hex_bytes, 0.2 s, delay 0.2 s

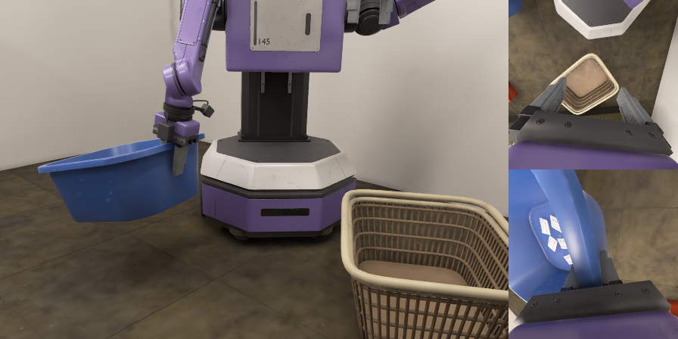R -189 306 981, -17 98 10, 84 20 -50, 27. L 279 -34 1128, 0 100 0, 86 0 52, 94. Camera 610, 0 30 95, 100 -2 0

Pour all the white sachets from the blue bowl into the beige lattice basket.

8A29E368C7377E572EFFA800800800800800800000
